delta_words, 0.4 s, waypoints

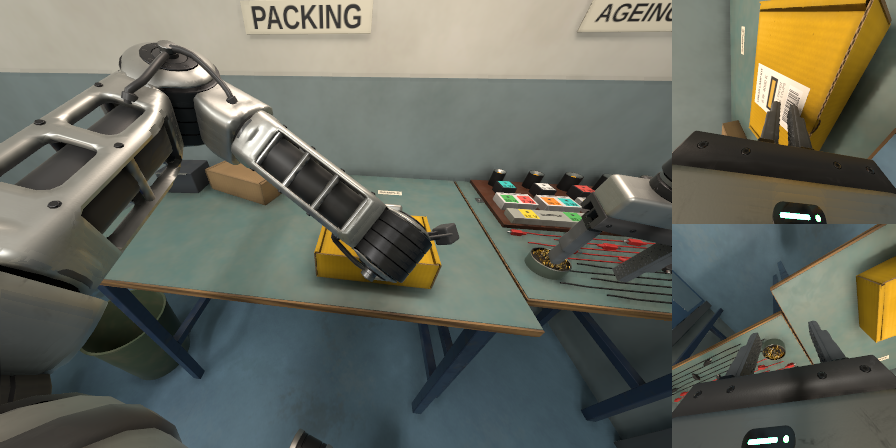R 356 234 213, 2 98 17, -93 -4 37, 66. L 81 297 329, 11 64 76, -9 76 -64, 12. Base. Head 22 38. Camera 388, 0 62 79, 100 0 0

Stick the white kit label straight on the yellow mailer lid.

R right 0 L right 7 up 4 away 46 tipnear 7 tipleft 1 open 1 B500500500
